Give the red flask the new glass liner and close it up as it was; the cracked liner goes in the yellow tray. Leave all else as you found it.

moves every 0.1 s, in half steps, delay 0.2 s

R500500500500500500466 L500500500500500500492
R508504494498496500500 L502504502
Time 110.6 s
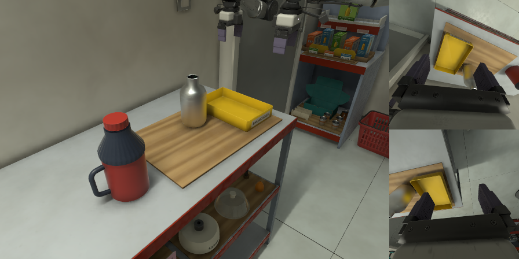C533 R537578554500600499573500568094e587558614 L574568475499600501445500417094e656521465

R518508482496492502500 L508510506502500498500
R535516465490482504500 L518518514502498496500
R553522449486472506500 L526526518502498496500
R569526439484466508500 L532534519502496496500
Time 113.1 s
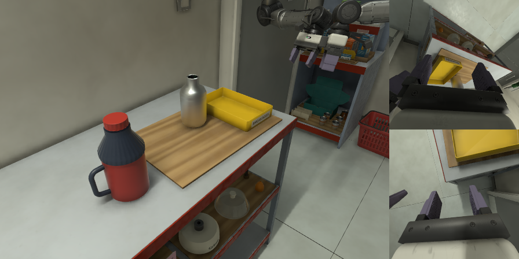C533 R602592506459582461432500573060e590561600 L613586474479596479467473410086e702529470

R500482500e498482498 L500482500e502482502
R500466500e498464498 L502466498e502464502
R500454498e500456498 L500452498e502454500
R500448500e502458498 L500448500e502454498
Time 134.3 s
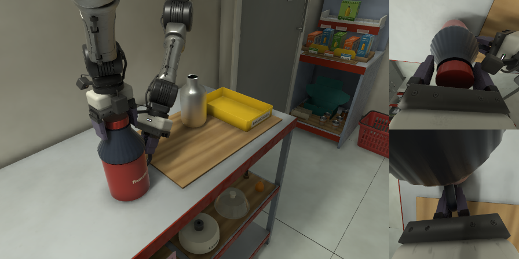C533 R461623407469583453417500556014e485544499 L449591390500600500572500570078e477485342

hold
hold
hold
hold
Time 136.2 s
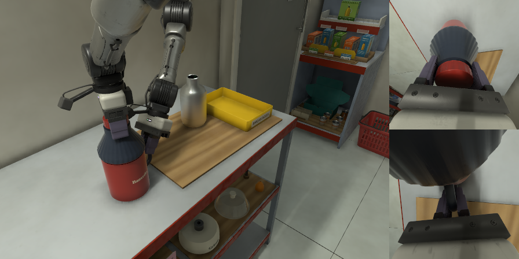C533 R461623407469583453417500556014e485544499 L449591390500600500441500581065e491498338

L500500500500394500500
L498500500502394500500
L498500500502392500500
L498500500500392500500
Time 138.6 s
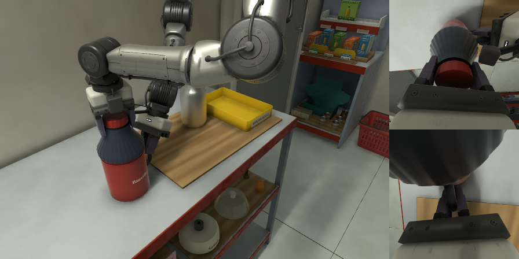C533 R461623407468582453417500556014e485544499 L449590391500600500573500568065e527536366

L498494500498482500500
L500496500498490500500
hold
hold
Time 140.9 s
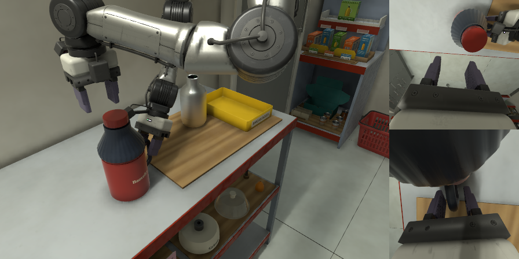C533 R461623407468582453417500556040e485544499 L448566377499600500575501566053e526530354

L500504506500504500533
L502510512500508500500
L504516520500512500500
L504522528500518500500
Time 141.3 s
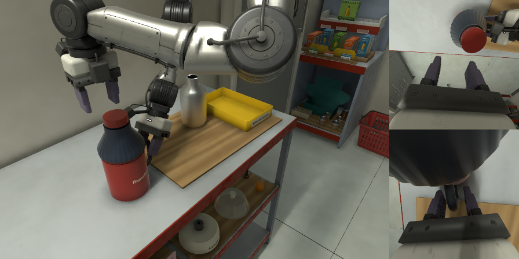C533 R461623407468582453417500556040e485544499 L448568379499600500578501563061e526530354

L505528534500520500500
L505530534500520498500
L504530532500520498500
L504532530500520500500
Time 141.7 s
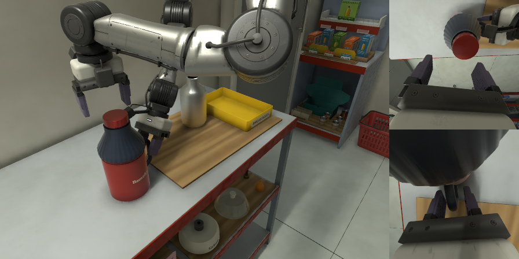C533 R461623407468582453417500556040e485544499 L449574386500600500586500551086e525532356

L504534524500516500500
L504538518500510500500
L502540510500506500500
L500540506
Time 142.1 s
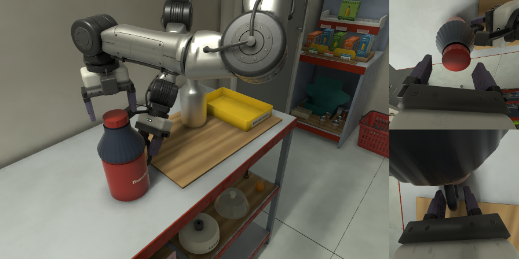C533 R461623407468582453417500556040e485544499 L450581390500600500591500542086e525533359

L500538502
L500536502
L500528500
L500516500
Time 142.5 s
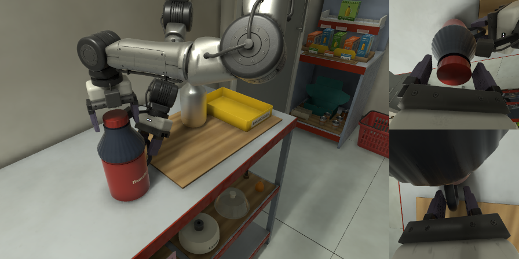C533 R461623407468582453417500556040e485544499 L450590391500600500591500541086e525534361

L500506498
L500502500
hold
R500500500500500500460 L500500500500500500467
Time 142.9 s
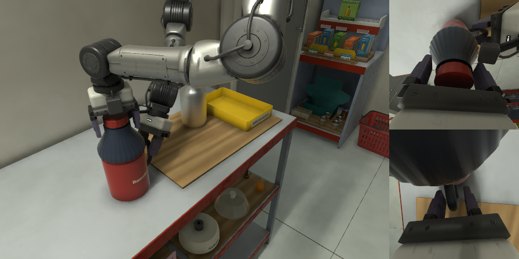C533 R461623407468582453417500556040e485544499 L450591391500600500591500541086e525534362

hold
hold
hold
hold
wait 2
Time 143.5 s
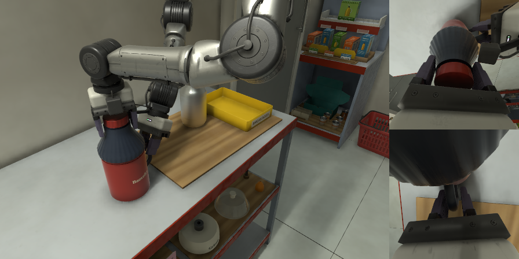C533 R461623407468582453417500556019e485544499 L450591391500600500591500541066e525534362

hold
L500500500500498500500
L500500500500484500500
L500500500500468500500
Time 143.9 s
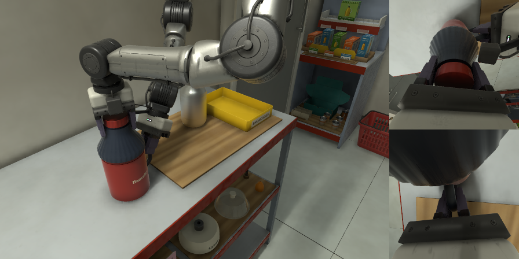C533 R461623407468582453417500556014e485544499 L450591391500600500590500543065e525534362

L500500500500458500500
L498500502500452500500
L498498500500456500500
L498494498500460500500
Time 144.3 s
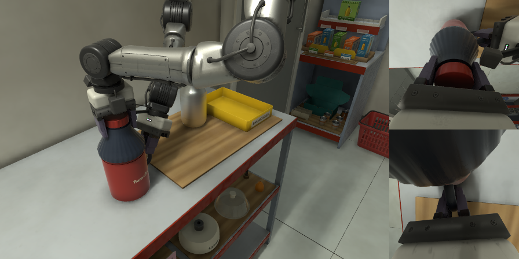C533 R460623408469582453416500555014e485544500 L450591391500600500578500563066e527536365

L500492498500468500500
L498492500500478500500
L496492502500486502500
hold
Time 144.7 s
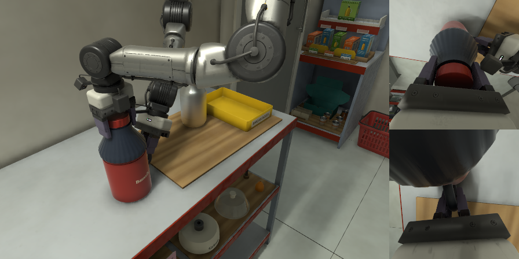C533 R460622407469582452416500555015e484544500 L450591391501600500563500577066e528538368

L500498500
hold
hold
hold
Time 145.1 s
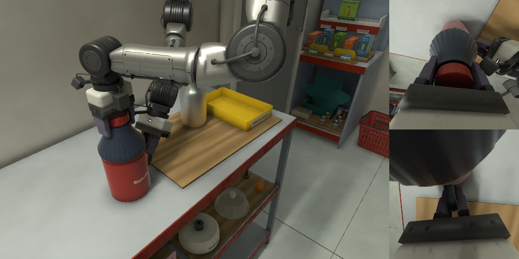C533 R461623407469583453417500555014e485544499 L450590391500600500560500580066e528538369

R498500502500500500526 L500492500
L500482500500502500500
L500464500500504500500
R500500500 L500446500500504500500
L498428496500508500500
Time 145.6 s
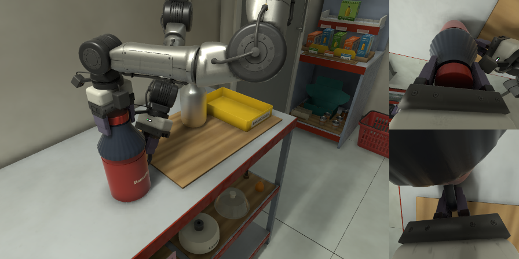C533 R460623407469583453417499555021e485544499 L450587391500600500561500579066e528538368

L498420488500512498500
L496430470500516498500
L493446448500520500500
L489472420500522500500
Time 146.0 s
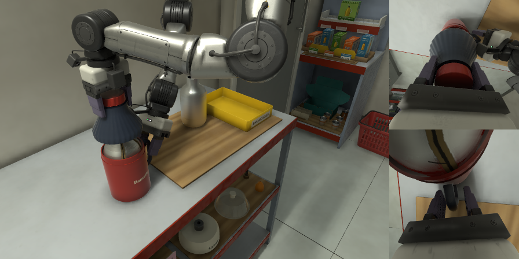C533 R461623407469583453417500555040e485544499 L449570388500600500568500573066e526535362

L486494402500522500500
L484512398500522500500
R500498502 L487528404500522500500
R504486508 L489550416500522500500
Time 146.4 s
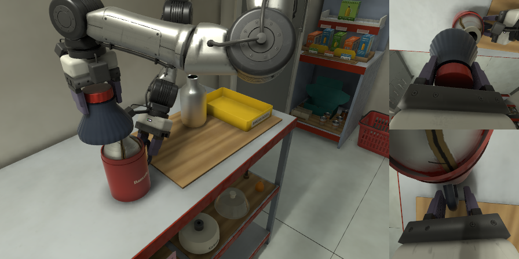C533 R461623407469583453417500555040e485544499 L447567371500600500578500563066e526528351

R510470516 L491572432500520500500
R518446526 L493588456500516500500
R521424534502500498536 L496600476500514500500
R518408532502498498500 L500606490500512502500
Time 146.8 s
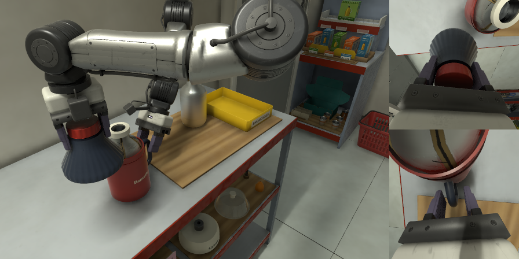C533 R463616410469583453417500555040e486544507 L444582353501600501587499549066e525526347

R512400522504498498500e491496550 L500608496498510502500
R502398506506496496500 L500608502498508500500
R488402486506496496500 L498606504500508500500
R473416460506496496500 L500600504500508500500
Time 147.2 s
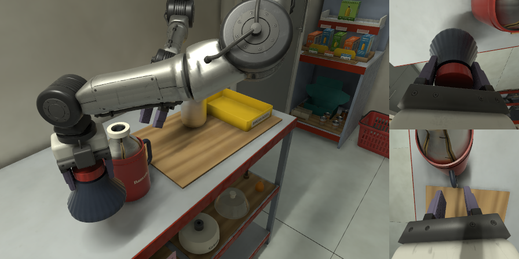C533 R466595416471585455416500554052e485544517 L444605352501600501591499541066e520529354

R463434439506496496500 L502588502498506500500
R453450425506496498500 L500564502498504502500
R453466425504496498500 L498542504
R465478439502498498500 L500524502500502500500
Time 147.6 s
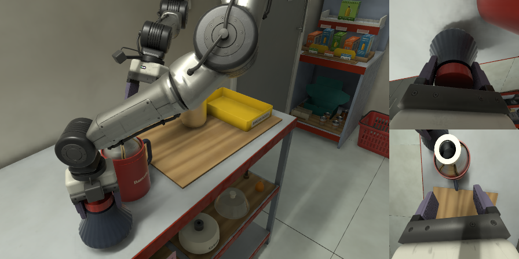C533 R460581406475587458414500552076e477543505 L444623352501600500593499537066e510530362

R477488462502498498500 L500512502500502498519
R490494482 L500506502500500500500
hold
R500500500
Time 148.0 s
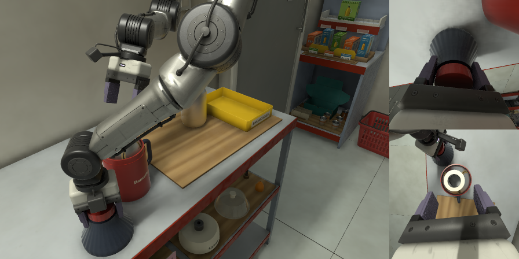C533 R453577395477588459413500550076e473541495 L444627352500600500593500536066e507530365

hold
hold
hold
hold
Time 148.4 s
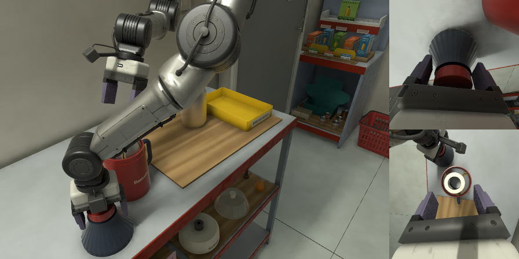C533 R453577395477588459413500550076e473542495 L444628352500600500593500536085e507530365

R498508496 L500486500
R496518492 L500468500
R492530486 L502442498500498500500
R490540482500502502500e494496482 L500422500500494502500
R488544480 L498410500502486506500
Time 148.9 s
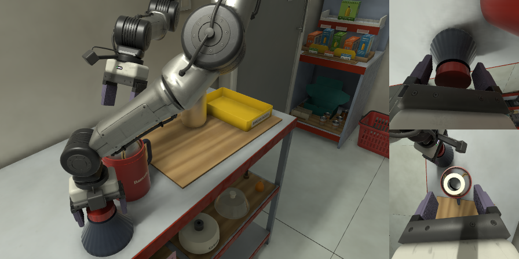C533 R452581393477588459413500550076e473541493 L444621352500600500593500537085e513530360

R490542482 L498406500506478508500
R492536484 L498404500510470512500
R492528488 L496404502512464514500
R496518492 L496406502514464514500
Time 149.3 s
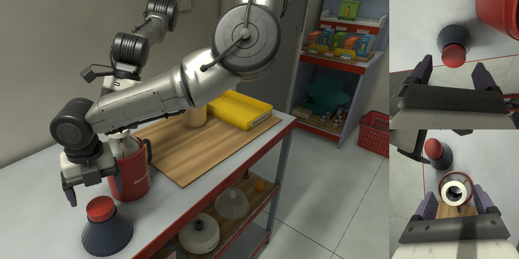C533 R449590389476588459414500551076e472540488 L444601352493600503586504551085e525529352

R498512496 L496414502512466514500
L498434502510472510500
R498502500500500500476 L498458502508482506500
L498480500
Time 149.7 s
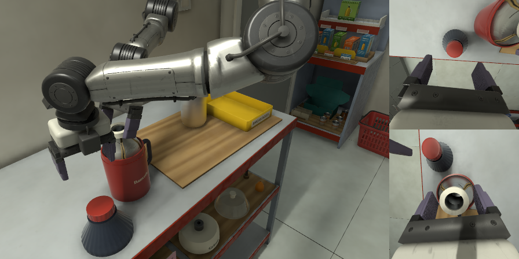C533 R449593388476588459414500551076e472540487 L443583353483598508571507570085e533528349

L498494500502498502500
hold
hold
hold
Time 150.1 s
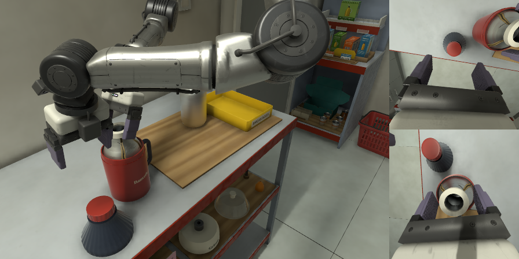C533 R448593388476588459414500551068e472540487 L443580353481598510568506573085e533528348

hold
hold
R500498500 L500500500500500500486
R500494500
R500488500
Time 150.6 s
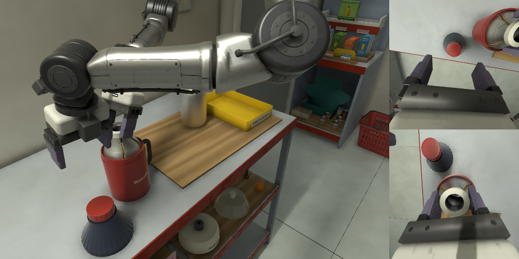C533 R448592388476588459414500551056e472540487 L443580353481598510568506573085e533528348

R502480502
R504470504 L500500502500498500500
R514466514500504500500 L504498514502496502500
R526464526500508500500 L513494534504492504500
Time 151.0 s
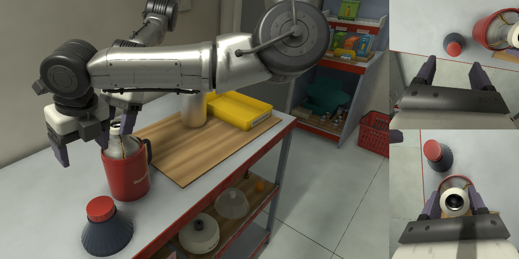C533 R449587388476588459414500551056e472540488 L443580353480598510568506574071e533528349

R547464543502510498500 L523492562508488508500
R559466555502514500500 L529490584512482510500
R567468563500516500500e551514555 L534490597514480512500
R569470565500516500500e553512557 L536488601514478514500
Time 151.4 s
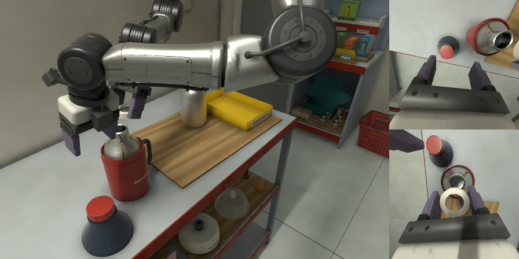C533 R458580397473588462418500557056e479543496 L447578365474596513561505579071e541531353

R565470565500516500500e555508553 L531494592514480512500
R561472559500516500500e553504547 L527500576514484510500
R547480543500512500500 L517504550508490506500
R530488528500508500500 L508506526504496502500
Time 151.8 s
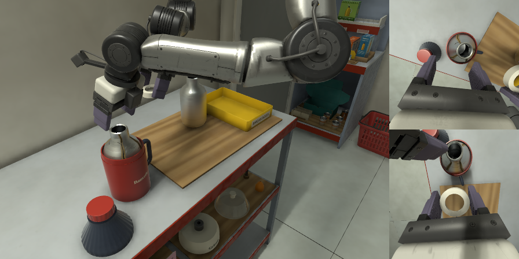C533 R472574411469588465425500566056e490545508 L454577384464591519548501588071e552537365

R514494512
hold
L500500500500500500500
L500500500
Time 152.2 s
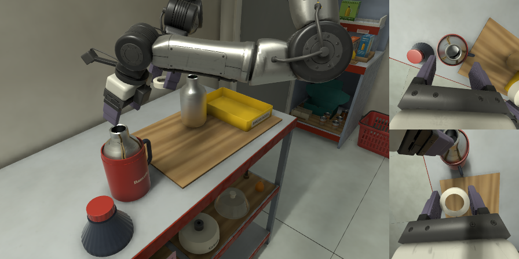C533 R476572414468588466428500569056e494545511 L455578388463591520546500589071e553537367

hold
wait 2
L496508502
L492520504
L486534506
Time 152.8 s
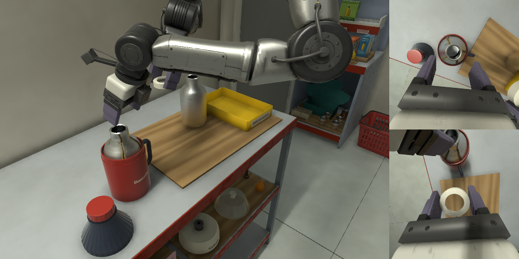C533 R476572414468588466428500569056e494545511 L455578388463591520546500589071e553537368

L482544508500500502500
L480548510
L482546510
L484538508
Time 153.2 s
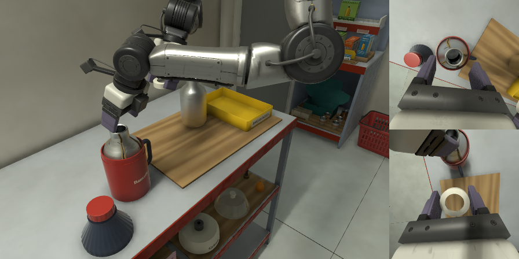C533 R476572414468588466428500569056e494545511 L452586389462590520546500589071e550539371

L486530506e484504506
L492520504e488502502
L494510502e494500502
L498504502
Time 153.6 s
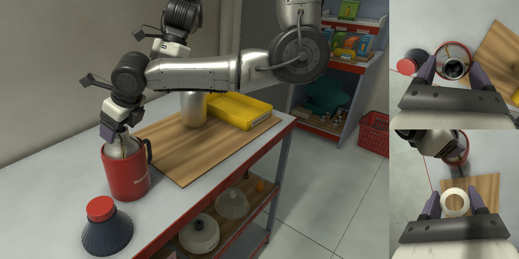C533 R476572414468588466428500569056e494545511 L448594391462590520546500589071e546540373

L500502500
hold
L500500500500500500470
L500500500
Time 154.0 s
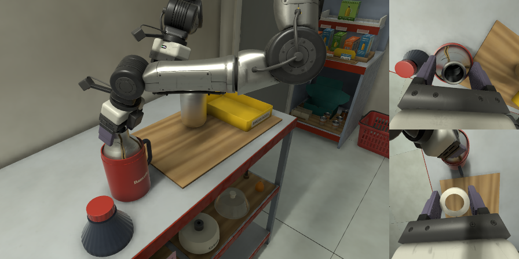C533 R476572414468588466428500569056e494545511 L448594391462590520546500589071e546540373

hold
hold
hold
hold
hold
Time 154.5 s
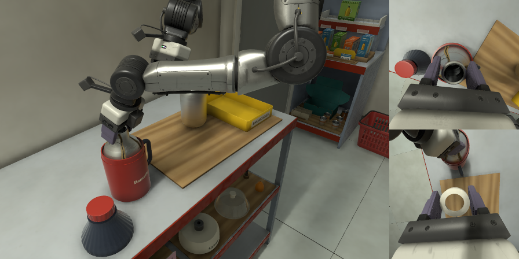C533 R476572414468588466428500569056e494545511 L448594391462590520546500589046e546540373

hold
L500496500
L500490500
L500478498
L500466498
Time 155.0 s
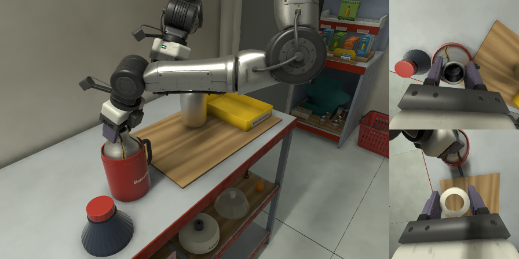C533 R476572414468588466428500569056e494545511 L448594391462590520546500589046e546540373

L500450500
L498436502
L498422500e498496482
L498412498e494494478
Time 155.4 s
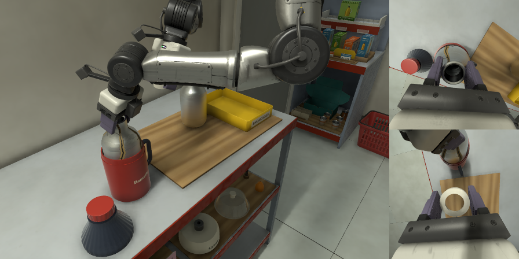C533 R476572414468588466428500569056e494545511 L448582391462590520546500589046e547540372

L500408498e490494482
L500408502e486494484
L502414500
L510424494e492502506
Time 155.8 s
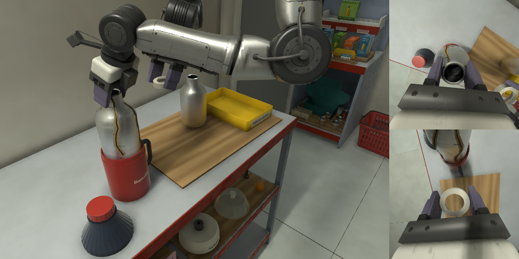C533 R476572414468588466428500569056e494545511 L448564391462590520546500589046e545538368

L516446492e502506518
L518472494
L514488494
hold
